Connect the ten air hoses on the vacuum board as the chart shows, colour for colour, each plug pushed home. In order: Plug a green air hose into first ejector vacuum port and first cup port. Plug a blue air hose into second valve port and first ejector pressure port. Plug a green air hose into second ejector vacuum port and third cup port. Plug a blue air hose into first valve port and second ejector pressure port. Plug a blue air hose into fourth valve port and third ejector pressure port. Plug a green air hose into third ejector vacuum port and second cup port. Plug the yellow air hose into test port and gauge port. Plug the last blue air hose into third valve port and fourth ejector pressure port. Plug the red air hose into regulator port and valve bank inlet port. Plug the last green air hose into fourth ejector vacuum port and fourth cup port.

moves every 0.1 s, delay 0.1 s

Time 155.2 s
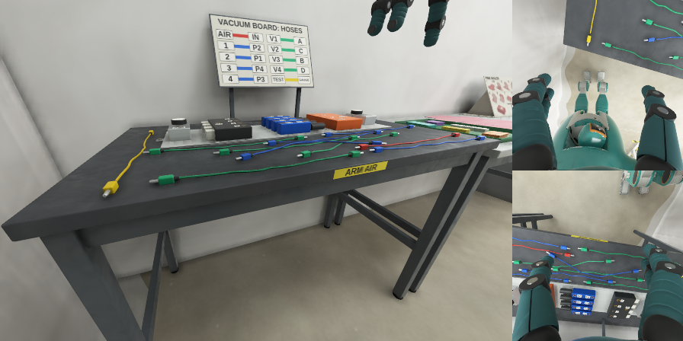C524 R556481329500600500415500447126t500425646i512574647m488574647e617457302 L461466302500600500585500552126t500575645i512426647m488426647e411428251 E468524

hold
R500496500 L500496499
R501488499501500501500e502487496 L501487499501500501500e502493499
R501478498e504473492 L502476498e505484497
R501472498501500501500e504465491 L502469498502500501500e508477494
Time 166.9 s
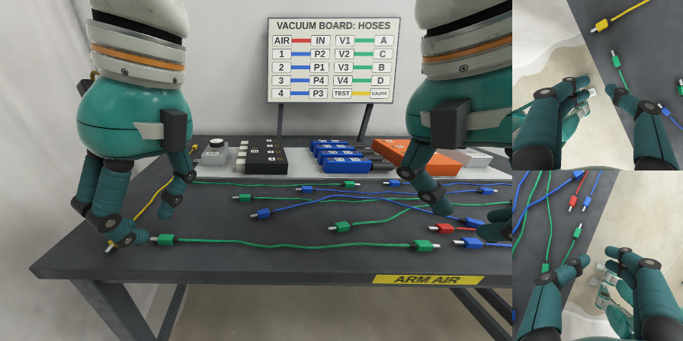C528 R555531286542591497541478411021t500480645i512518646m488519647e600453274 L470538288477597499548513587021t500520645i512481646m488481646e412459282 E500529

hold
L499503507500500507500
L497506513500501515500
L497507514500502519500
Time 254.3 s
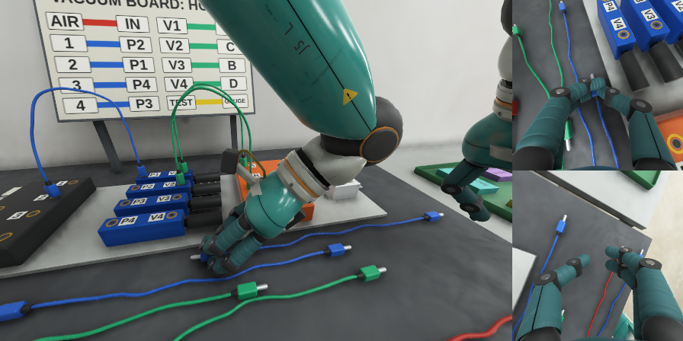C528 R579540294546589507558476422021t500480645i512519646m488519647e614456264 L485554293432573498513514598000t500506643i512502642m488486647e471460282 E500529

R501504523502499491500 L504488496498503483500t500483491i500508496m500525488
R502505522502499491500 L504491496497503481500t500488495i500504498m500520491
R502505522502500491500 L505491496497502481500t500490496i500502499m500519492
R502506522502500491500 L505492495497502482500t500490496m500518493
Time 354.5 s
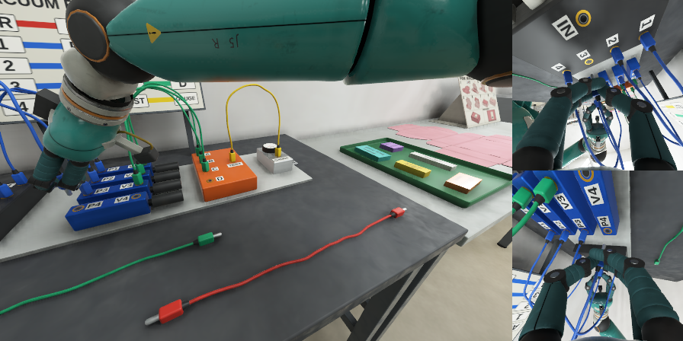C528 R429536311432571516509530405000t500494643i512497642m488514647e541491281 L387537306566571526497469595000t500508644i512503643m488487647e364456229 E500529

R501501500t500518491i500492496m500473487 Lt500489495i500503498
Rt500512494i500496498m500477489
Rt500508496i500499499m500480491
Rt500509496i500498499 L501499500
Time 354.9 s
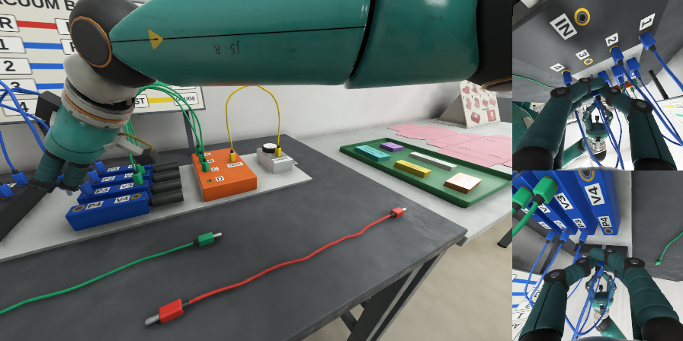C528 R428536311431571517508531405000t500493644i512497642m488514647e541491281 L388537306566571526497468595000t500509644i512502643m488487647e364456229 E500529

R501500500
hold
hold
hold
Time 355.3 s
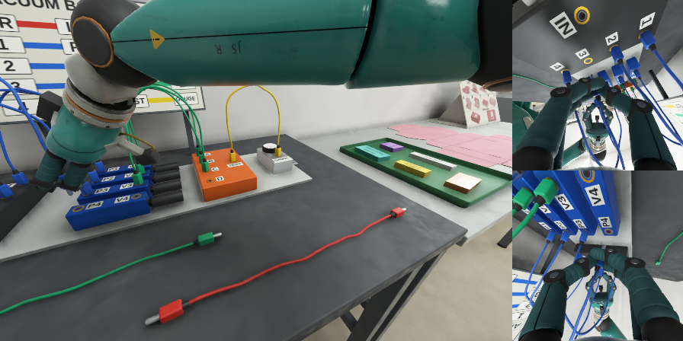C528 R429536311431571517508531405000t500492645i512498643m488513647e541491281 L388537306566571526497468595000t500509644i512502643m488487647e363456229 E500529

R500509500 L499508501
R501517499 L499516501
R500514499 L499513501
R500504500
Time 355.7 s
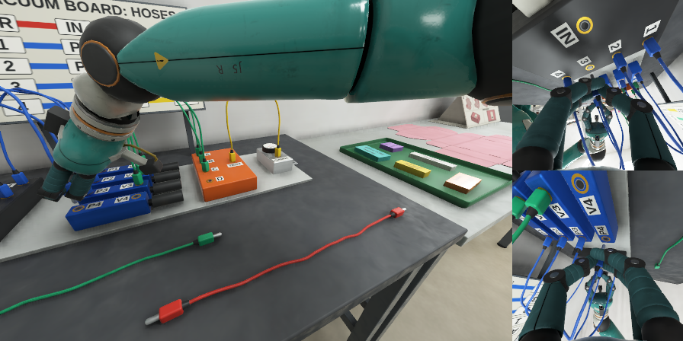C528 R429540311431571517508530405000t500492645i512498643m488513647e541493280 L388541307566571526497469595000t500509644i512502643m488487647e364457230 E500529

L500500500
hold
hold
hold
R500502501 L500502500
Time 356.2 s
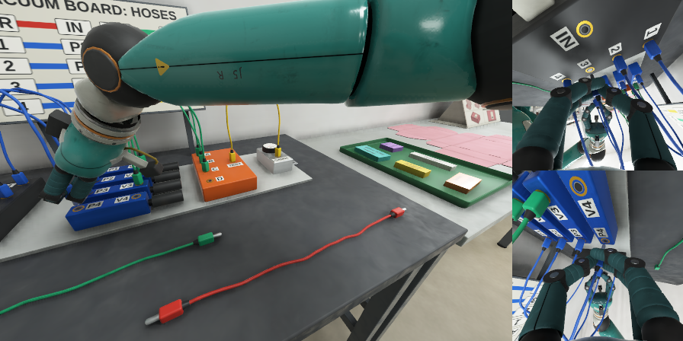C528 R429541311431571517508531405000t500492645i512498643m488513647e541494280 L387541307566571526497468595000t500509644i512502643m488487647e364458231 E500529

R500504501 L500504500
R500506500 L500505500
R500506500 L500505500
R500506500 L500506500
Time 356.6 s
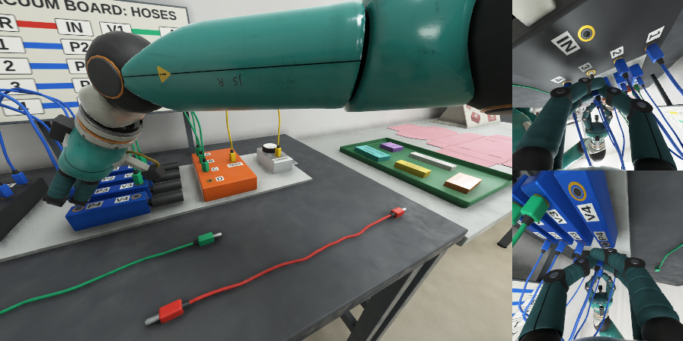C528 R429543311431571517508531405000t500492645i512498643m488513647e541495280 L387543307566571526497468595000t500509644i512502643m488487647e364459231 E500529

R500506499 L500506500
R500504500 L499504500
Rt500513494i500496498 Lt500488494i500504498
Rt500516492i500494497m500478490 L500502500t500485492i500506497m500520491
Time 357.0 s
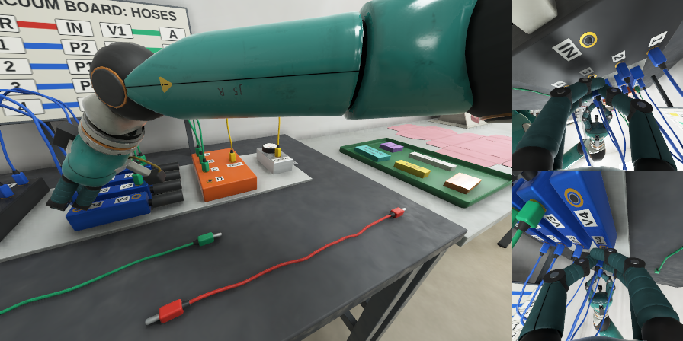C528 R429544311431570517508531405000t500492645i512498643m488513647e541496280 L387544307566571526497468595000t500509644i512502643m488487647e364460232 E500529

Rt500519490i500492495m500475488 Lt500482490i500509495m500522489
Rt500522488i500490494m500473486 Lt500479488i500511494m500525488
Rt500525485i500488492m500471484 Lt500477486i500513492m500527486
R500502500t500527483i500486491m500468482 Lt500474484i500514491m500530484
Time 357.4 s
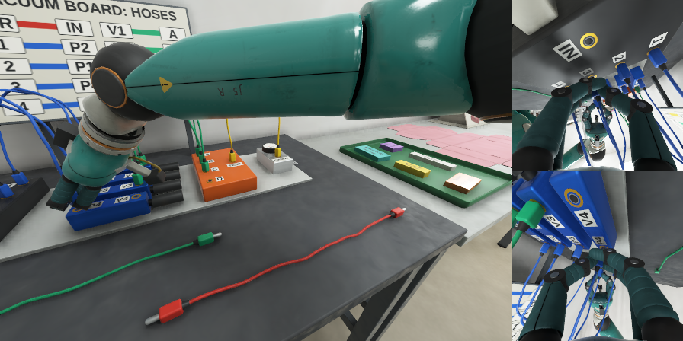C528 R429544311431570517508531405000t500493644i512496642m488513647e541496280 L387545307566571526497468595000t500508644i512504642m488487647e364460232 E500529

R499506500 L501506500t500473483i500515491m500531484
R499511500 L501511500i500514491m500531483
R499514500 L500514500
R500516500 L500516500
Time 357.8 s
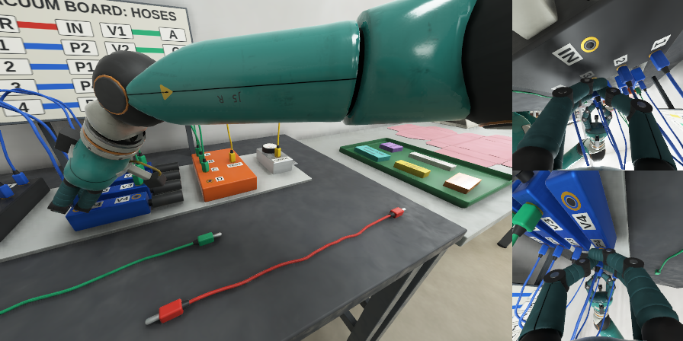C528 R429546311430570517508531405000t500493644i512495641m488513647e540497279 L387547307566570526496468595000t500507643i512505642m488487647e364462233 E500529

R500515501 L500514500
Rt500528481m500471486 Lt500472482m500529486
hold
hold
R500505501 L500505499500501501500
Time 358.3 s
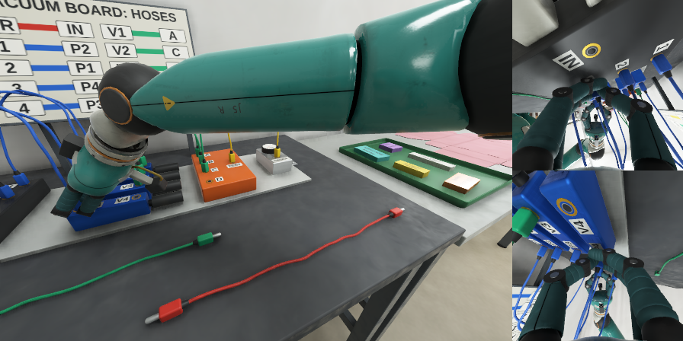C528 R428547311430569517508531405000t500494643i512495641m488513647e540498279 L387548307566570527496468595000t500507643i512505642m488487647e364463234 E500529

R500500501 L500500499
R500498501 L500499500
L500498500
R500498501
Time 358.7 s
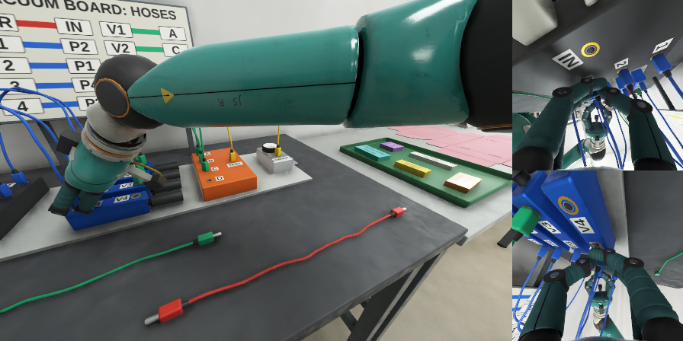C528 R429546311431570516509530405000t500494643i512495641m488514647e541497279 L387547307566570526497468595000t500507643i512505642m488487647e364461233 E500529

Rt500525484i500489494m500471486
Rt500520488i500493496m500475488 L500499499
R501499500t500517491i500495498m500477490 Lt500473482m500531484
Rt500520489i500492496m500475488
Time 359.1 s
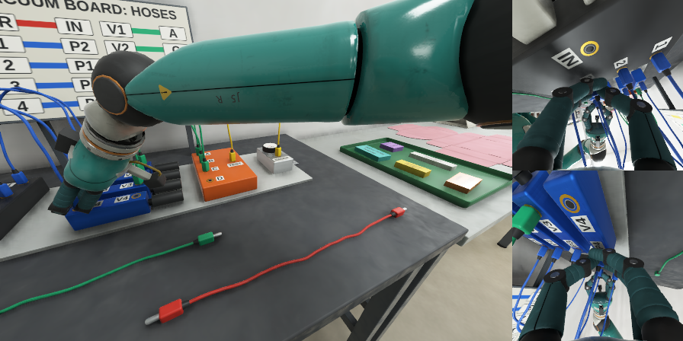C528 R429546311431571517509531405000t500494643i512496642m488515648e540497279 L388547307566571526497468595000t500507643i512505642m488486647e364461233 E500529

Rt500517491i500493496m500479491 Lt500479488i500510494m500524489
R501500500t500506497i500497499m500493498 L500500500t500493496i500504498m500509497
R501501500t500499500i500501500m500501500 L500501500t500501500i500499500m500499500
Rt500498500i500502500m500502500 Lt500502500i500498500m500498500
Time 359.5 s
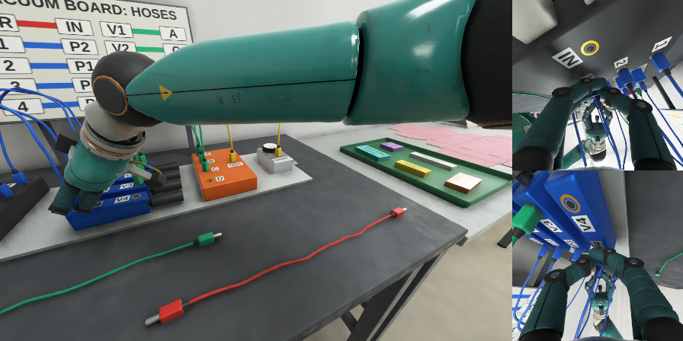C528 R429546311431571517508531405000t500493644i512497643m488516649e541497279 L387547307566571526497468595000t500508644i512504642m488485648e364461233 E500529

R500502500t500497499i500503499m500502499 Lt500502500i500497500m500497500
Rt500496499i500504500m500503499 Lt500503500i500496500m500497500
R501501499t500491501i500516503m500506499 L499500499t500508501i500484503m500493499
R508493497t500491502i500518505m500505499e510494506 L493493496t500509502i500482504m500495499
